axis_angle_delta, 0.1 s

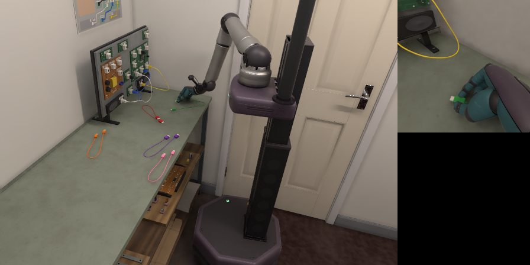R 461 -354 865, 60 23 -77, 39 -92 4, 1, tips 17 35 125, 16 57 125, 7 44 66, -10 40 58, -21 40 53. Base. Camera 144 1252 1667, 9 -84 -53, -99 -15 7

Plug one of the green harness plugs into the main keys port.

position: -0.3 1.5 1.2; rotation: -0.84 0.10 -0.54 0.1; gripper: 0.0; thumb: -0.1 1.0 -0.3; index: 0.1 -0.9 -0.3; middle: 0.0 0.0 -0.3; ring: 0.0 0.1 -0.2; little: 0.0 0.1 -0.2
